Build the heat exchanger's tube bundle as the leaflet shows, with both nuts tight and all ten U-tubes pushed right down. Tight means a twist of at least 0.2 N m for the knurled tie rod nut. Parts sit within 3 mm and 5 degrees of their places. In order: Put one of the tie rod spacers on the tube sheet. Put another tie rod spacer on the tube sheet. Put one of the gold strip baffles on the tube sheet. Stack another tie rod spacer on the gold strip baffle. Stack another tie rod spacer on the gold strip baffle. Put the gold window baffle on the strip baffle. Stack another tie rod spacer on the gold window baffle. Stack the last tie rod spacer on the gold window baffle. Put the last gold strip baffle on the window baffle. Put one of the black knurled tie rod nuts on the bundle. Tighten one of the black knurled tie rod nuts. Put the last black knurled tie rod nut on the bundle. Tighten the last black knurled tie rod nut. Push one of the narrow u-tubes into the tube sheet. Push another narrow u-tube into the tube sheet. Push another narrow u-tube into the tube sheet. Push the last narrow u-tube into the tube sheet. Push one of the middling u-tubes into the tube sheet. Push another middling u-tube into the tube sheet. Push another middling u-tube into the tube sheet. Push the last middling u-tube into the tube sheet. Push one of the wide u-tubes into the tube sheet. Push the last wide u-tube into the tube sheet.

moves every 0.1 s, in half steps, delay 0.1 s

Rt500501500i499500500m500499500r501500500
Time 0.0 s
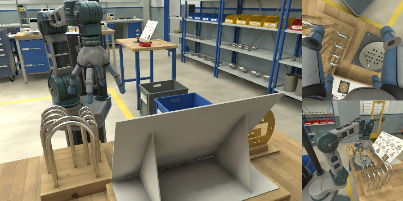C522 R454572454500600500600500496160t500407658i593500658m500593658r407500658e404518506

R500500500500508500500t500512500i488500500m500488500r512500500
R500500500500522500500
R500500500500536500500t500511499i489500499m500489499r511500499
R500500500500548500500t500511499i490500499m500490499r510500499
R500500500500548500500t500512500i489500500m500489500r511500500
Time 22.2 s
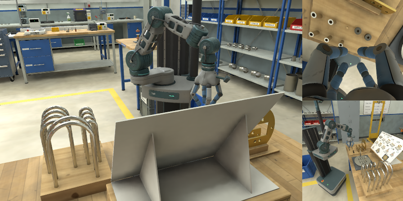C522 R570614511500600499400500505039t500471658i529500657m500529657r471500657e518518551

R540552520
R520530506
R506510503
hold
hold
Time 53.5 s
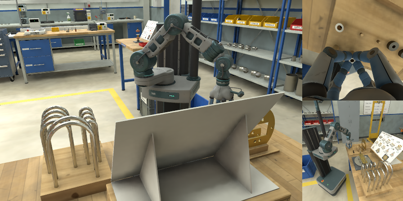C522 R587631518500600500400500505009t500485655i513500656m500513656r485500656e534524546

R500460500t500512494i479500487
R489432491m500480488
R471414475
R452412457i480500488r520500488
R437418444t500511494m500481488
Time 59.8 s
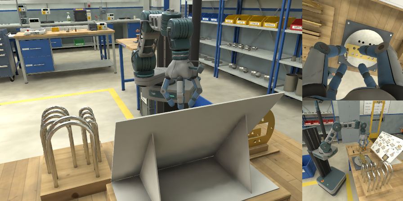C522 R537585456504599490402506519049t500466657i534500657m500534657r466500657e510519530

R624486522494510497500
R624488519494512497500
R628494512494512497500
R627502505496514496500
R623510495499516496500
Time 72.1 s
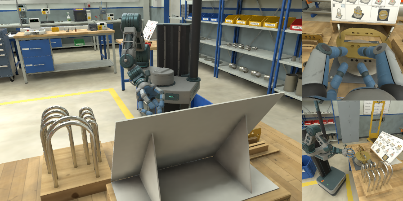C522 R510605490534545418420560501040t500470657i530500657m500530657r470500658e485516588

R595456527558496534500e520448528
R612472522553494530500e510472472
R622492518544492524500e517488430
R628506515537490520500e535498405
R630510514535488520500e558506400
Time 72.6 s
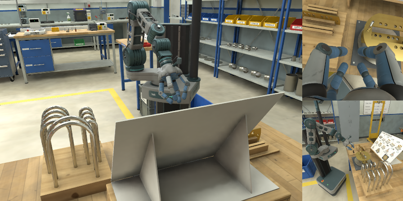C522 R534599496523581446408536515040t500470657i530500657m500530657r470500658e488509585

R630512514535488520500
R628514515533488518500
R627514514532488517500
R627516514532488517500
R625522515532488517500
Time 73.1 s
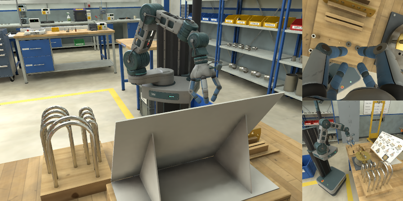C522 R571603501511597479402513512040t500470657i530500657m500530657r470500658e515516556

R621530516528488515500
R610546519521490511500
R597564520514494506500
R571566519508498503500
R549556515
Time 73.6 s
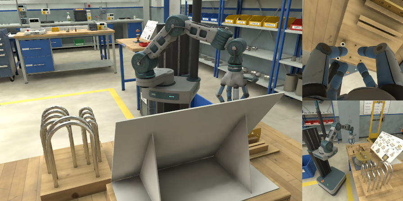C522 R597613506500600499400500505040t500470657i530500657m500530657r470500658e538527542

R525534510
hold
hold
hold
hold
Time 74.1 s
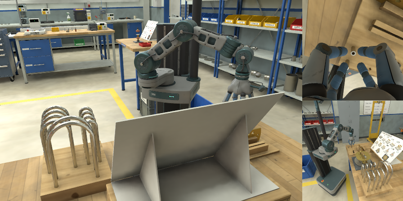C522 R604621508500600500400500505040t500470657i530500657m500530657r470500658e544531540

R500520500t500507500i492500500m500493500r509500499
R497540500t500511500i489500500m500489500r513500499
R497548500t500511500i489500500m500489500r512500500
R497540500t500501499i497500499m500497499r503500499e506524497
R499524501t500508496i486500494m500486494r513500494
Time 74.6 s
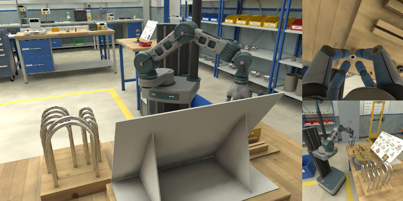C522 R604629508500600500400500505020t500481657i519500657m500520657r482500657e546535540

Rt500502500i497500499m500497499r504500499
R500500500499498499500t500510496i486500493m500486493r514500493
Rt500515492i476500485m500477486r525500485
R500500500500500500500t500518489i470500480m500472481r530500480
Ri472500481r528500480
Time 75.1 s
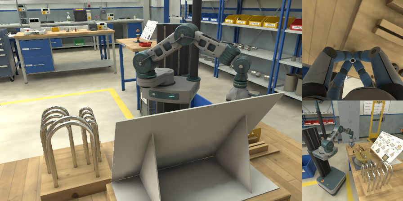C522 R604631508500600499400500504009t500486655i514500655m500514655r487500655e546536540

Rm500474482
R500484500t500516491
R499458499
R483432494
R458418484
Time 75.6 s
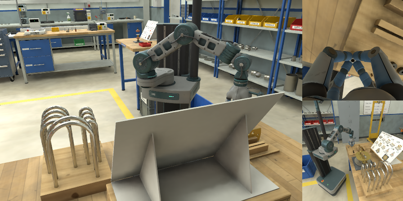C522 R604627508500600500400500505008t500486654i514500655m500514654r487500655e545534540

R432416473
R411424465
R401430463
R397432462
R398432460
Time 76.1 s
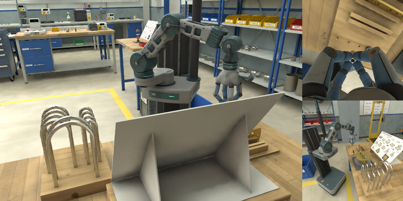C522 R583604500501600499400501505008t500486654i514500655m500514654r487500655e525521544

R400432459
R399436455
R399446446
R399460435e462504483
R405476424
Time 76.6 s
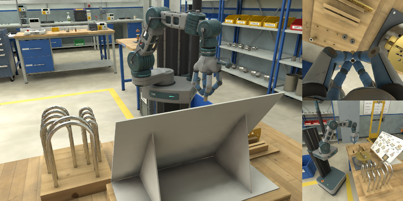C522 R556588488501600500400501505008t500486654i514500655m500514654r487500655e510517544

R409492416
R416502412
R428508422
R446508438
R468504462
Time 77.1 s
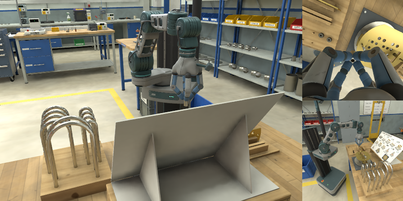C522 R534587467500600500400500505008t500486654i514500655m500514654r487500655e505522532

R488502484
R497500497
hold
hold
R501508501t500515491i473501482m500475483r527501481
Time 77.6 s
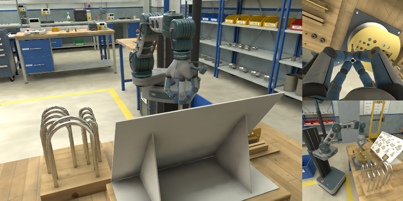C522 R531587463500600500400500505008t500486654i514500655m500514654r487500655e505523531

R501516501
R500522500
R500526500i473501482m500474483r528501481
R499542501i473501482r528501481
R499556501i473501481r528501480e496518498
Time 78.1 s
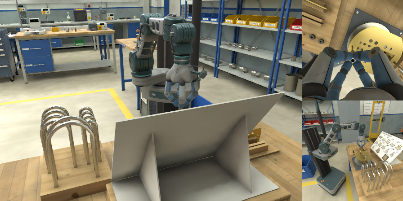C522 R531592463500600500400500505008t500486654i514500655m500514654r487500655e505523531

R500558500i473501482r528501481
R500546500i473501482r528501481
R500526500i473501482r528501481
Ri473501482r528501481
Ri473501482r528501481
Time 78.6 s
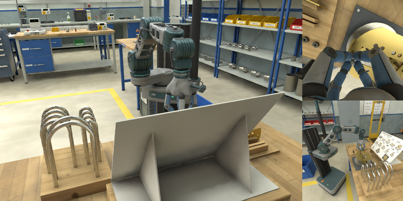C522 R531604463500600500400500505008t500486654i514500655m500514655r487500655e505527530

Ri473501482r528501481
Ri473501482r528501481
R500500500t500508496i485501492m500486492r515501491
Rt500501500i500500499m500501500r500500499
Rt500499500i501500500r499500500
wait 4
Rt500501499i498500499m500498499r502500499
R499502501t500502499
hold
Rm500498499r502500499
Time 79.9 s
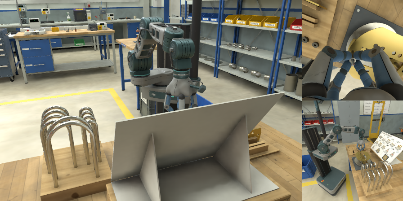C522 R531604463500600500400500505012t500484655i516500655m500516655r485500655e505527530

Ri498500499
Rm500497499r503500499
Ri497500499
R500496500t500495500i505500500m500504500r494500500
R500472500t500488502i511500501m500512501r487500501
R504448504500502500500t500486502i514500501m500515501r485500501
R529448528t500491502i509500502m500510502r490500502
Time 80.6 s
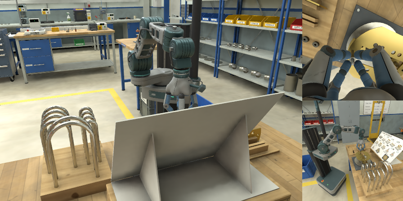C522 R531600463500600500400500505027t500476656i523500656m500522655r477500656e505525531

R554466553t500497501r496500501
R578492573
R587512583
R590520586
R590520589e525494536
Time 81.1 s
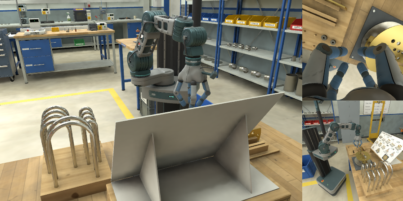C522 R548597480500600499400500506040t500471657i529500657m500529657r471500657e510519541

R590520589e530500532
R590522589
R591522587
R593524586
R591528584
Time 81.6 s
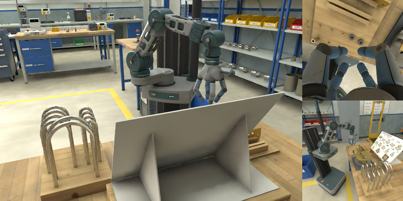C522 R572602503500600499400500506040t500471657i529500657m500529657r471500657e520519549

R590538580
R585556566
R579568550
R561564534
R540550517
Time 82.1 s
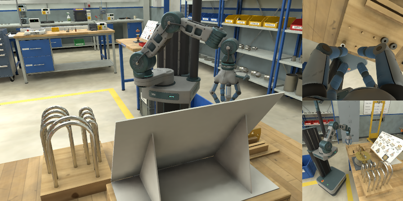C522 R595616521499600500400499506040t500471657i529500657m500529657r471500657e535524549

R520528506
hold
hold
hold
hold
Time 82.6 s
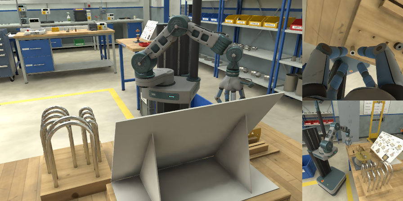C522 R598621523500600500400500506040t500471657i529500657m500529657r471500657e538526549

R500518497500498500500t500511500i488500500m500489500r511500500e504514499
R500538497
R500546500t500511500i488500500m500488500r512500500
R500540500t500503499i495500498m500495498r505500498
R500524500t500510495i484500492m500485492r515500492
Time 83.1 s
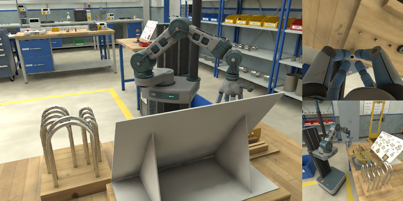C522 R599628522500600500400500505016t500483657i517500658m500518657r482500657e540530548

Rt500503499i495500498m500495498r505500498
Rt500508496i487500493m500488494r513500494
Rt500515492i477500486m500478487r523500487
R500502500t500516491i475500485m500476486r525500485
Rt500514492i477500486m500478487r523500486
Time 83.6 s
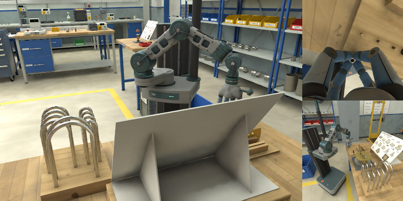C522 R598630522500600500400500505009t500486656i514500656m500514655r486500655e540530548

Rt500513493i478500487m500479488r521500487
R500484500i479500487m500481488r520500488
R500456500t500512494i480500488m500481489
R485430489r519500489
R459416470i481500489m500482490
R434414449t500511494
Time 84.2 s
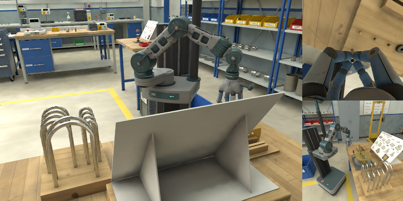C522 R596620521500600500400500504009t500486656i514500656m500514655r486500656e534525549

R419422439m500483490
R411430433i482500489r518500490
R409432431
R409432431t500510495i482500490m500483491
R409432431r517500490e451494497
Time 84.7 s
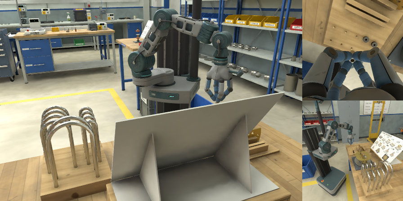C522 R574600504501600500400501505009t500486656i514500656m500514656r486500656e518517548

R407436431m500484491
R402444432
R400456429497500503500i483500491r517500491
R395470428496500501500
R391482429493502501500
